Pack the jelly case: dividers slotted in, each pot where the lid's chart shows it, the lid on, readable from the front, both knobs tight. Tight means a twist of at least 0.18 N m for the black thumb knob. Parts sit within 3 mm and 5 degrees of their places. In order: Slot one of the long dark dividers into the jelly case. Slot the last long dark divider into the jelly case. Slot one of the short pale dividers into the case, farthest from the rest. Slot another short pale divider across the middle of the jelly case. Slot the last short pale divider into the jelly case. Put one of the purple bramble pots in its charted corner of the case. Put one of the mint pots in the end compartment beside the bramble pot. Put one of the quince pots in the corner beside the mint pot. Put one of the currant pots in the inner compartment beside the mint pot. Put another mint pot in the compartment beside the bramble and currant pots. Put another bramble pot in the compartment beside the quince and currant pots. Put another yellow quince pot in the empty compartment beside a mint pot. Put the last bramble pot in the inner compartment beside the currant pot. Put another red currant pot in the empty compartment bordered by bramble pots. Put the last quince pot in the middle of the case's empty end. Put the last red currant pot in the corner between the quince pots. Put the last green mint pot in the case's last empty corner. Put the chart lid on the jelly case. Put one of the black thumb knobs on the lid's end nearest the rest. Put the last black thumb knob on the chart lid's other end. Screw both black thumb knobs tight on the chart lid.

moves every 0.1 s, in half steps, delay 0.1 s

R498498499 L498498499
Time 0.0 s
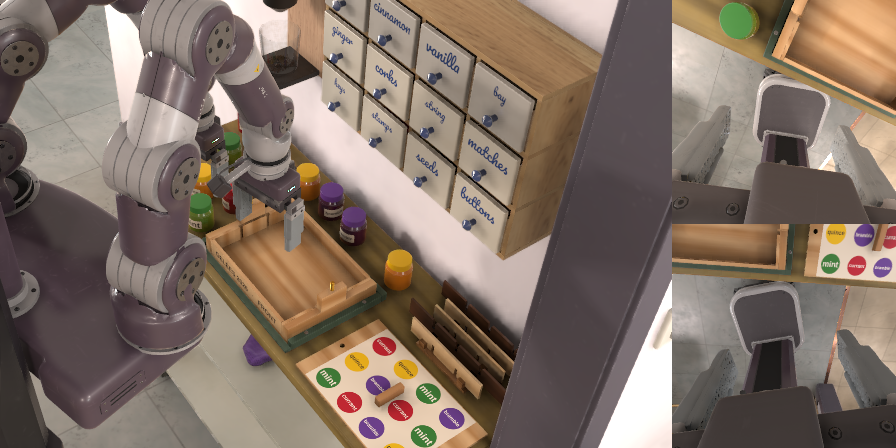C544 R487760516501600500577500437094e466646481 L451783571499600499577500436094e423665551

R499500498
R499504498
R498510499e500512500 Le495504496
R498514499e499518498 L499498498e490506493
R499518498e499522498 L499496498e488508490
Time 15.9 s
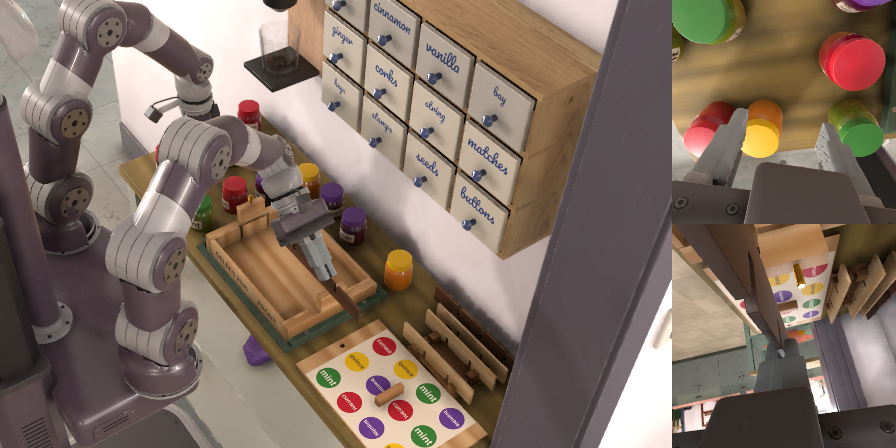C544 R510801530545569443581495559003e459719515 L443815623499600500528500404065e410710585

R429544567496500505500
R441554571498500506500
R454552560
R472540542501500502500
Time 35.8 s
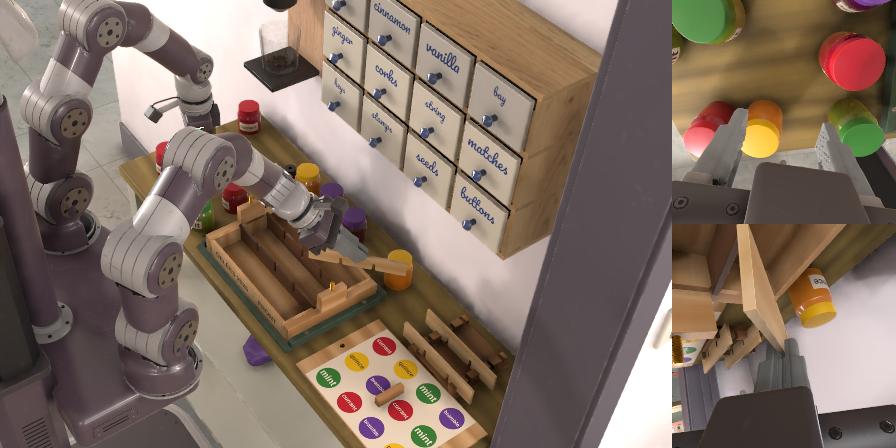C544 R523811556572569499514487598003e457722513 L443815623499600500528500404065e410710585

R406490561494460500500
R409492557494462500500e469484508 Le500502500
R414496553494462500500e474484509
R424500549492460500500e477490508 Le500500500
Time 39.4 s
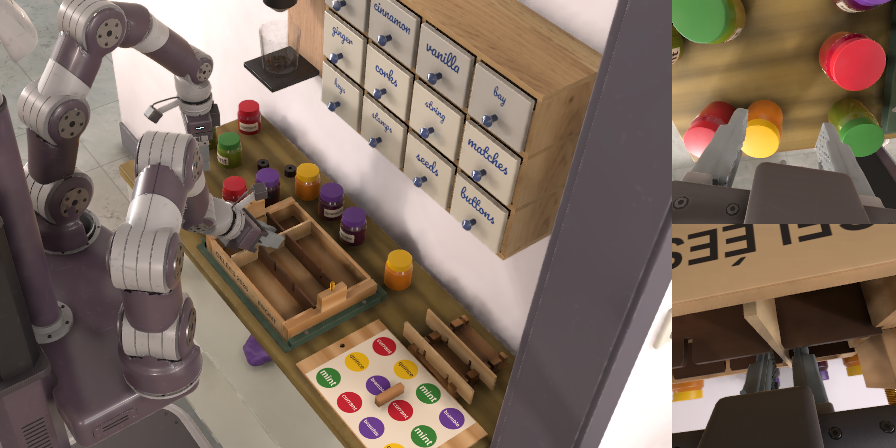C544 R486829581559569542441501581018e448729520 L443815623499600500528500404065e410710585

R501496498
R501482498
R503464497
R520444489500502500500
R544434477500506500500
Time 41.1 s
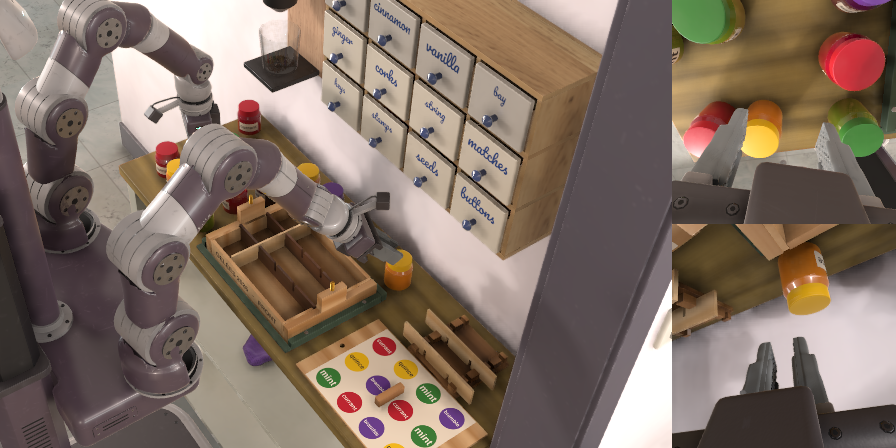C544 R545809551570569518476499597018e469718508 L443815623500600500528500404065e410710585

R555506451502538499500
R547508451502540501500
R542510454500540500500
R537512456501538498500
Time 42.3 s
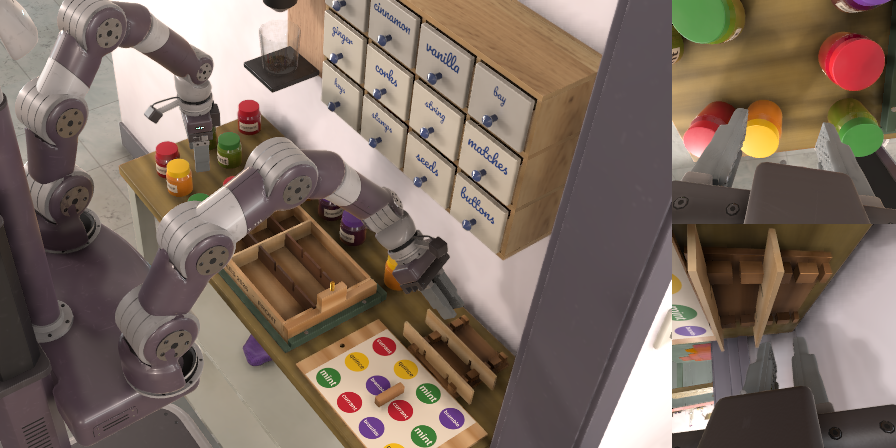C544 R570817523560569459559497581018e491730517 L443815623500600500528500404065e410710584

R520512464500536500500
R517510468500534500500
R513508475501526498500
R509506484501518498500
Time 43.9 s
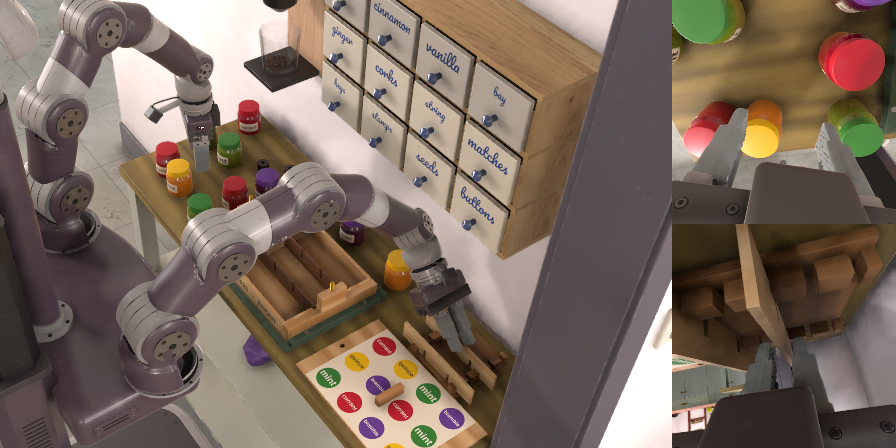C544 R574828513544569442581497558018e502744520 L443815623499600500528500404065e410710584

R498498499500500500481
hold
hold
hold
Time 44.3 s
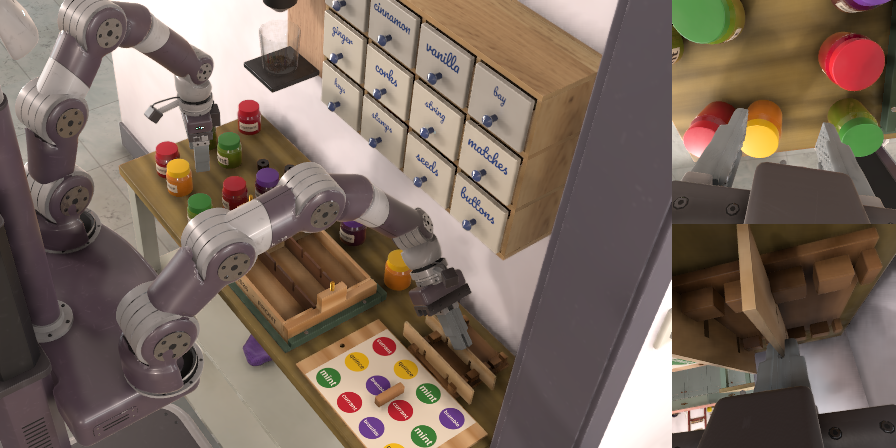C544 R574828513544569442581497558004e502744520 L443815623499600500528500404065e410710584

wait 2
R499494498
R499482498
R498468499502500499500
R495456503510498488500
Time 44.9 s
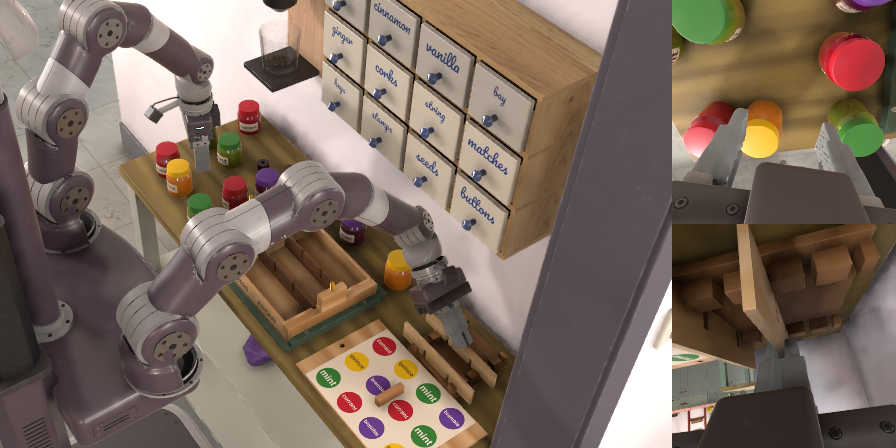C544 R574826513544569443581496558003e502743519 L443815623499600500528500404065e410710584

R485450510514494479500
R456460529513482485500
R429474546506472493500
R416486555502466499500
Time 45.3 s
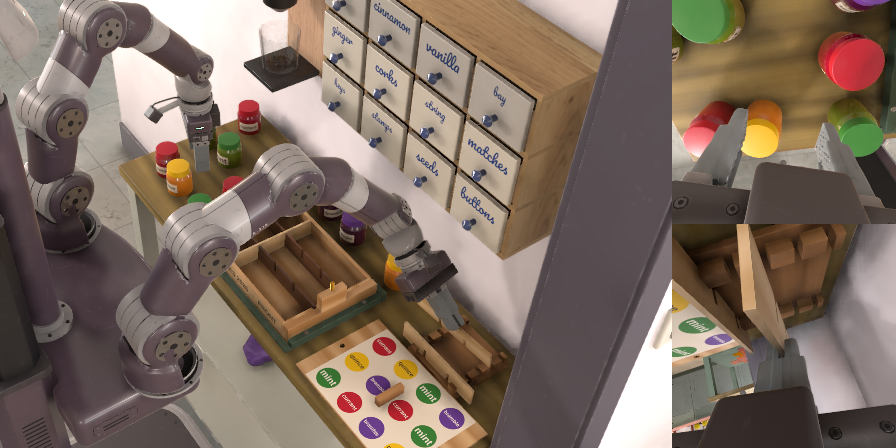C544 R568817518557568454574483565003e493733517 L443815623499600500528500404065e410710584

R413494557499464504500
R411498556496464505500
R411500556496464505500
R416500555495464505500
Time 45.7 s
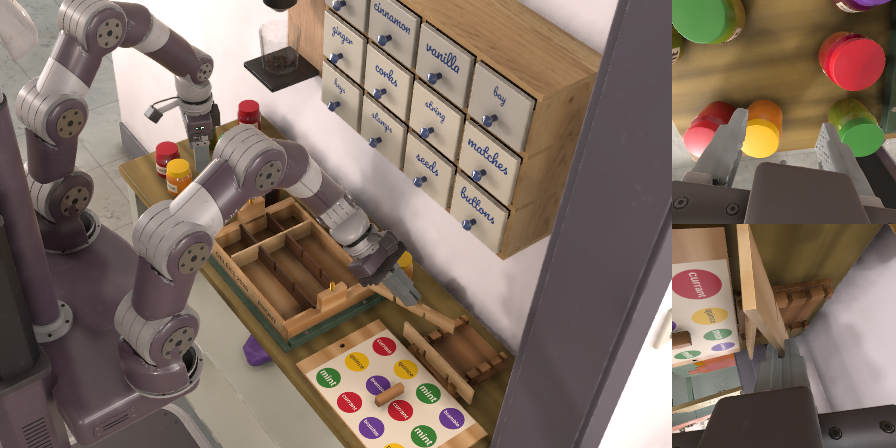C544 R549816531567568470554484583003e479724517 L443815623499600500528500404065e410710585

R418500554495464503500
R423500551495464503500
R431498547495462503500
R436498542495462503500
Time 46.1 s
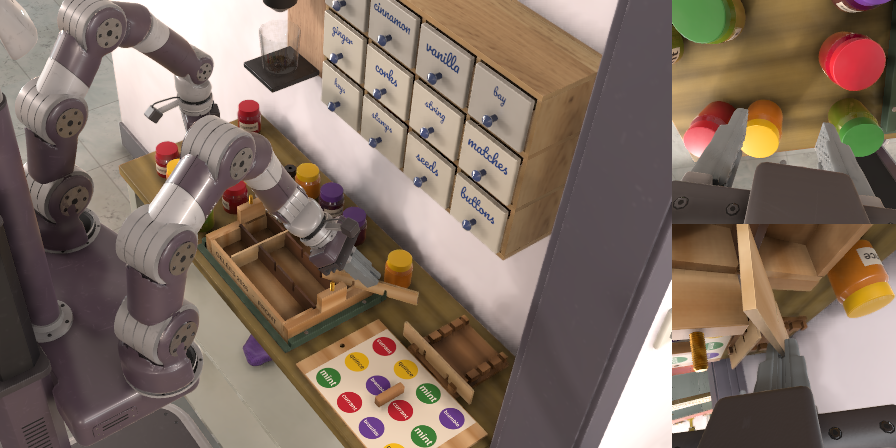C544 R532816542572568486530488595003e468721517 L443815623499600500528500404065e410710585

R441500539495464503500
R445500539495464503500
R445498539496462501500
R448498535496462499500
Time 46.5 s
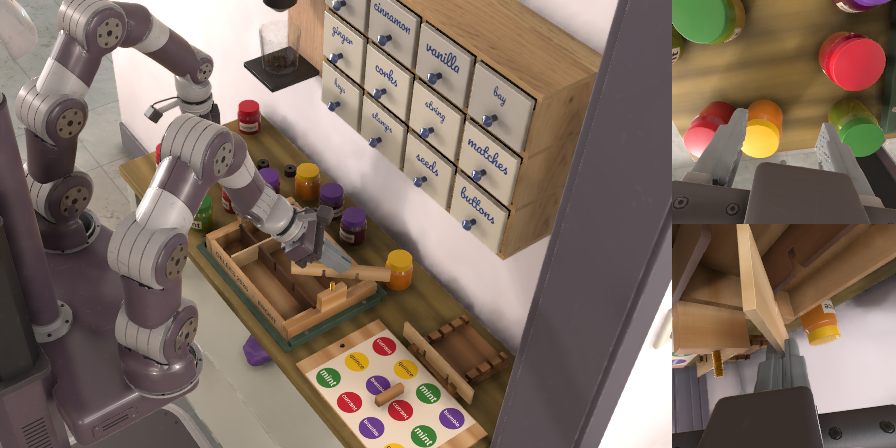C544 R519816551572569503503492600003e460718515 L443815623499600500528500404065e410710585

R451498534496462501500
R453498533496464501500
R454498531494464498500e485492494 Le500502500
R454498531494462498500
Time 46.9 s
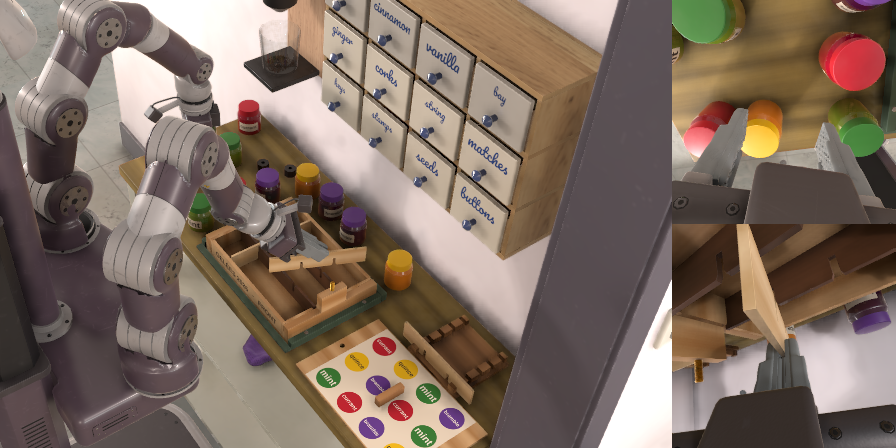C544 R509816559569569520476496597003e455717512 L443815623499600500528500404065e410710585

R456498529496462499500
R459498528499464498500
R462498525497466497500
R470498517496474499500
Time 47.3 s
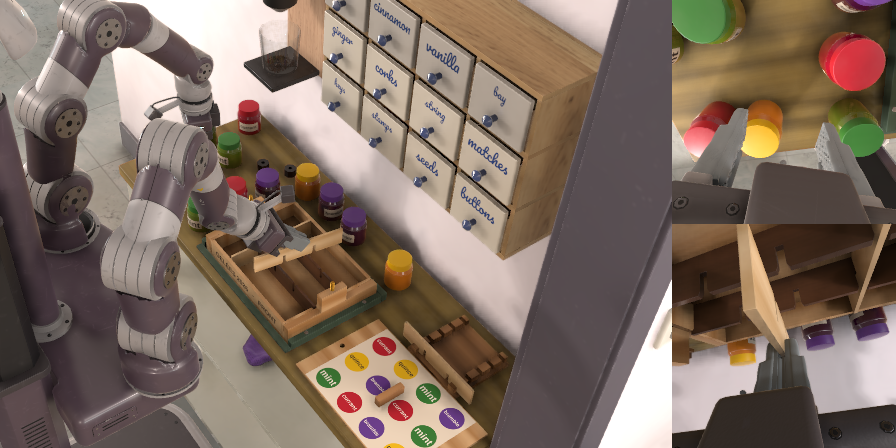C544 R499815565563569537450499587003e452716510 L443815623499600500528500404065e410710585

R482498512498484499500
R490498506500492500500
hold
hold
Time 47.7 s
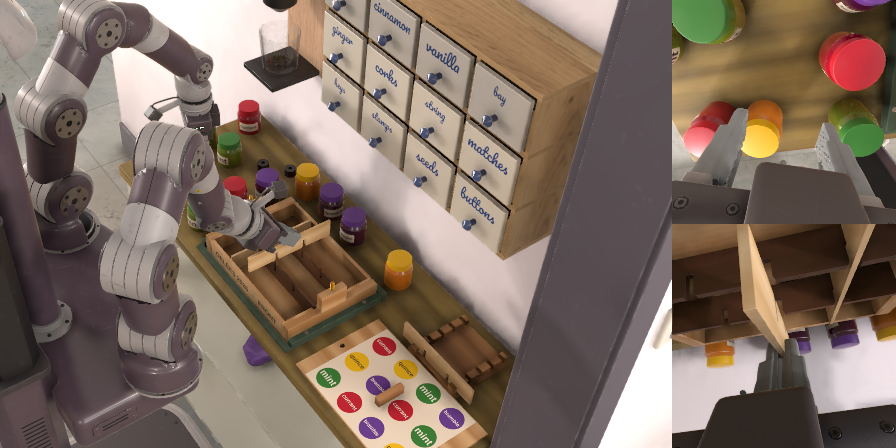C544 R496815568559569542441501581003e451716509 L443815623499600500528500404065e410710585

hold
hold
R500500500499500504500
R498500499496500505500
R498502499496500507500
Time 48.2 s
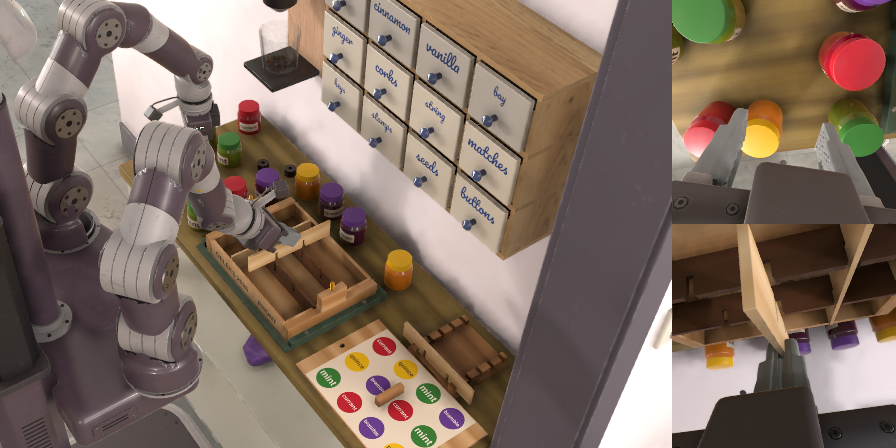C544 R496816568557571541441500581003e451716509 L443815623499600500528500404065e410710585

R498504499496498507500
R498510499496500505500
R501514498
R501514498
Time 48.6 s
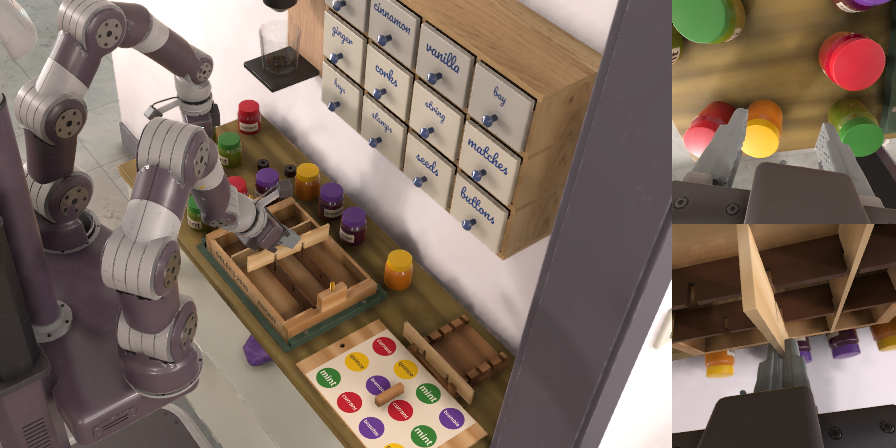C544 R496817568554574539441500581003e452715510 L443815623499600500528500404065e410710585

R502514499
R500514500501500498500
R498516499504500495500
R497518495507500491500
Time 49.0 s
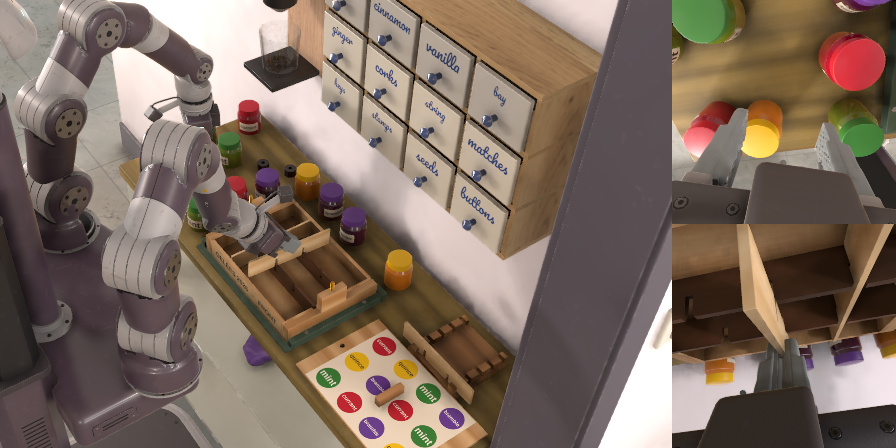C544 R496821568555573539441501581003e453718512 L443815623499600500528500404065e410710585

R497520495507500491500
R497520495504500495500
R499520498
R499518498
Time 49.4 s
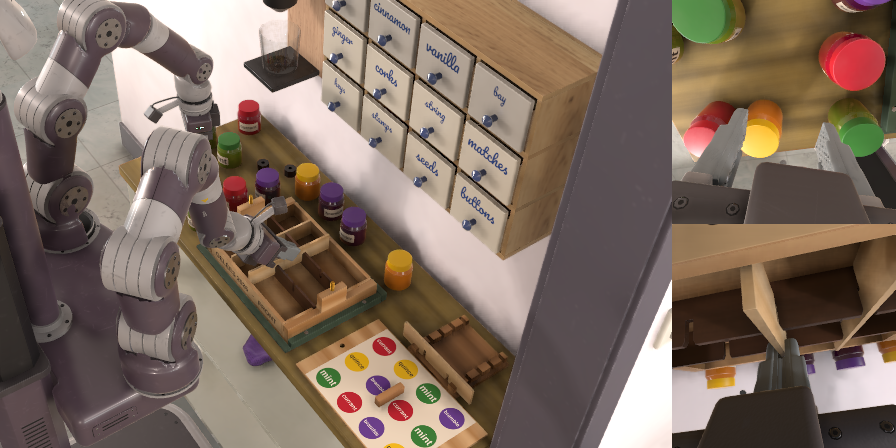C544 R496826568559569542441501581003e453723514 L443815623499600500528500404065e410710585

R499512498
R499504498
hold
hold
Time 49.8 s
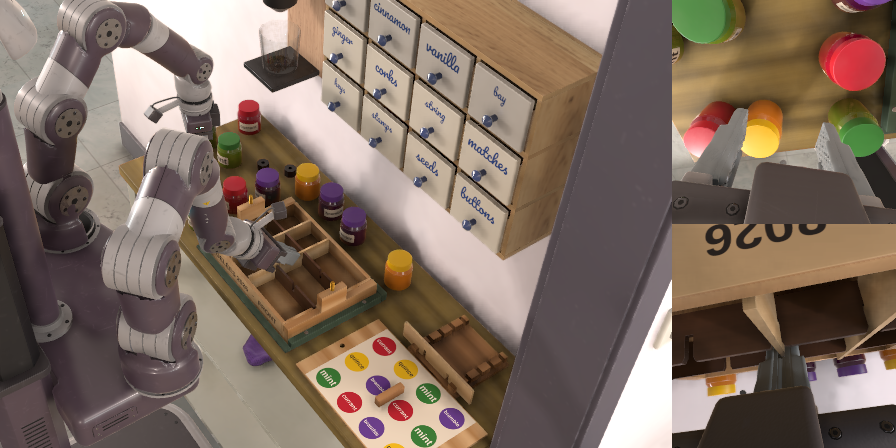C544 R495828568559569542441501581003e453725515 L443815623499600500528500404065e410710585

R500500500500500500515
hold
hold
hold
R499494498
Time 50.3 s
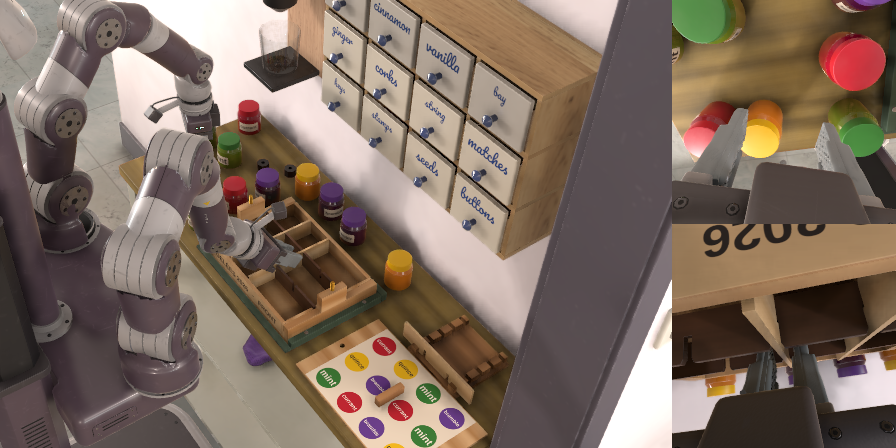C544 R496828568559569542441501581018e453725516 L443815623499600500528500404065e410710585

R499480498
R501464498500498500500
R508442494496492501500
R516428488491486504500
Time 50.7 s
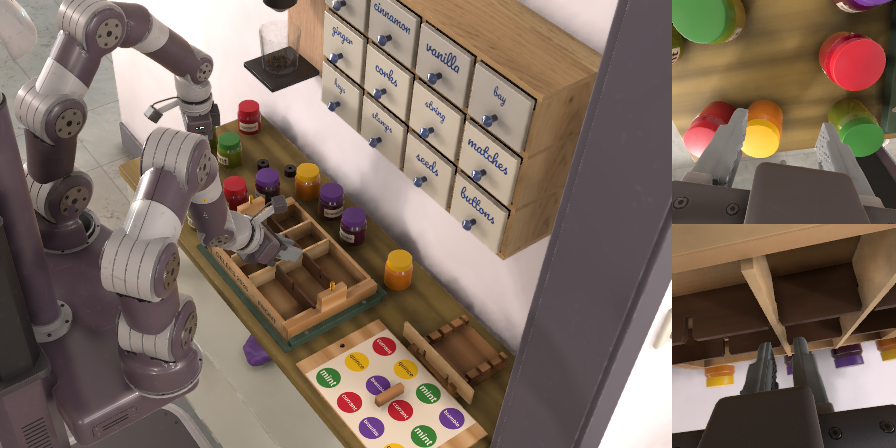C544 R496823567558570542440501580018e452722513 L443815623499600500528500404065e410710585

R528438483486478504500
R535458481482472503500
R537474479479470500500
R537482479480468498500
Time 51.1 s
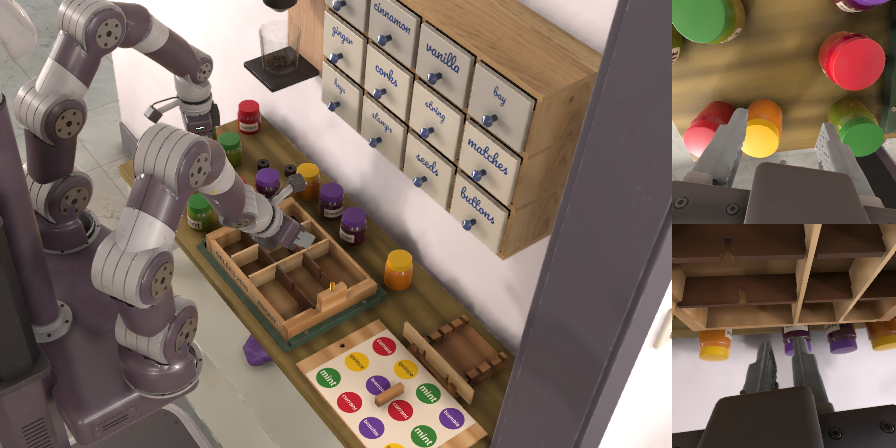C544 R502811564548576544427508568018e453713502 L443815623499600500528500404065e410710585

R538486477480468498500
R538488475480470497500
R538490475481470495500
R539492473481470495500
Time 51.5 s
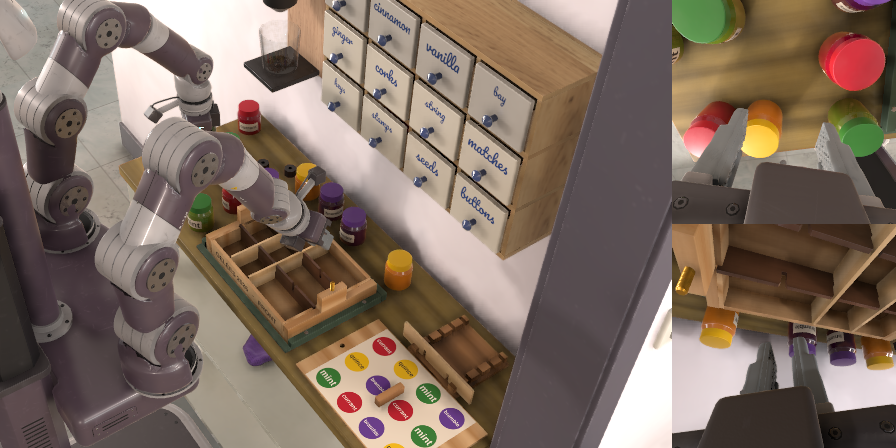C544 R511809559539582542413518546018e457709500 L443815623500600500528500404065e410710585

R539494472481470495500
R540494470481470495500
R542496468481470495500e521506493
R543498464481468495500 Le498502499
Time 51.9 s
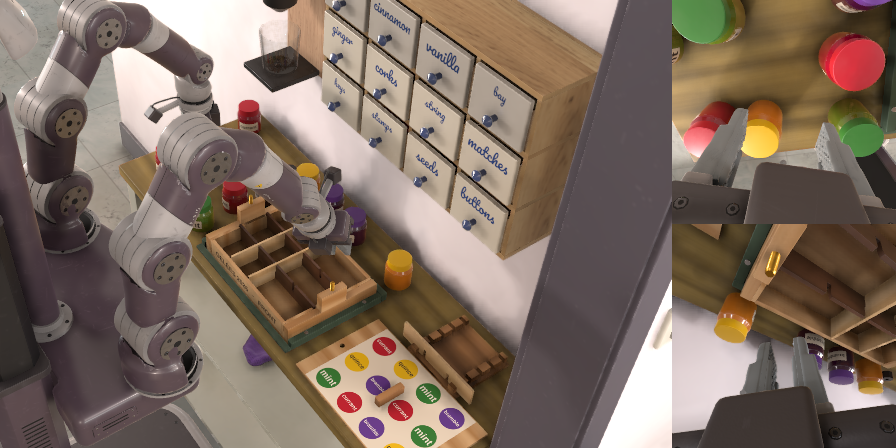C544 R519807553533587538406526521018e463707500 L443815623499600500528500404065e410710585

R544502461481468493500
R546502461481470493500
R547506457479472494500
R548508453479472494500
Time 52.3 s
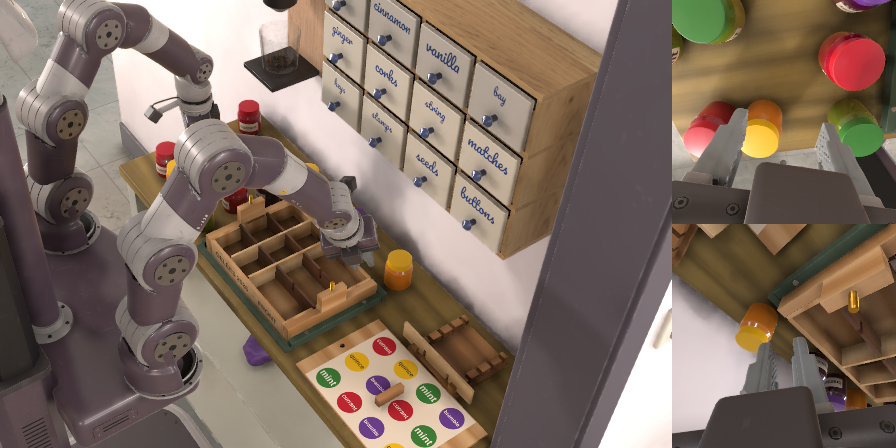C544 R530808545528590532405532494018e468709500 L443815623499600500528500404065e410710584

R550510450478472496500
R553512446476472495500
R556518443474474495500
R557522439472476496500
